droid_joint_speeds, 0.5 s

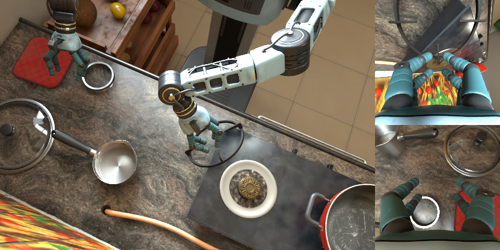R joints 38 87 -35 112 80 -55 104, 535 -385 141, 61 14 -78, 21 -98 0, 66, tips 18 -42 131, 19 41 131, -19 41 131, -19 -41 131. L joints 109 0 -115 63 87 -105 7, 565 117 168, 18 64 -75, -70 62 36, 17, tips 19 17 131, 19 -17 131, -19 -17 131, -19 17 131. Torso joints 642. Camera 832 128 1041, -31 -10 -94, -41 91 4

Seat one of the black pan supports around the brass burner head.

[0.00, 0.00, 0.00, 0.00, 0.00, 0.00, 0.00, 0.41, 0.000, 0.000, 0.000, 0.000, 0.000, 0.000, 0.000, 0.000, 0.000, 0.000, 0.000, 0.000, -0.01, 0.14, -0.14, 0.21, -0.05, 0.17, 0.14, 0.85, 0.000, 0.000, 0.000, 0.000, 0.000, 0.000, 0.000, 0.000, 0.000, 0.000, 0.000, 0.000, -0.001]
